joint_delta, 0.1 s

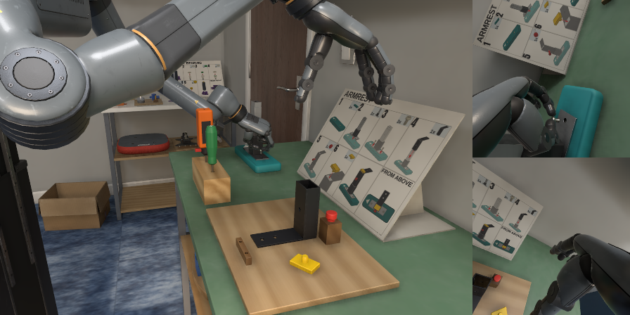R joints 24 25 -26 113 13 -91 39, 588 -147 323, 0 0 -100, 100 0 0, 96, tips 17 -13 122, 29 106 124, 6 107 125, -18 107 121. L joints 0 52 -36 83 -6 -23 39, 536 421 57, 19 34 -92, -95 29 -9, 0, tips 17 -34 108, 25 -54 110, 6 -45 64, -14 -42 57. Torso joints 859. Camera 405 -678 400, 4 95 -32, 100 -4 -1

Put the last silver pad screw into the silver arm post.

L506492498487498505498500t501494497i499507495m500500500r500501501
